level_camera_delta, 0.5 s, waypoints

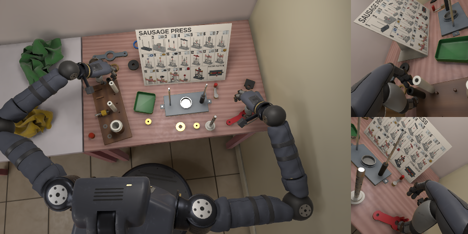R 274 978 312, 0 100 -1, -34 0 94, 64, tips 15 7 124, 24 86 125, 7 86 125, -10 40 66, -22 39 60. L -308 1028 461, 0 100 -1, -80 0 -60, 28, tips 15 -24 125, 24 -66 126, 6 -68 126, -10 -40 66, -22 -39 60. Base. Camera 1869, 0 96 27, 100 0 0

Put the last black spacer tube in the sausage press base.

R500500500t500499500i500500500m500501500r500500500l500500500 L501507500500500500472t500492500i500514499m500512499r500500500l500500499 B500500500
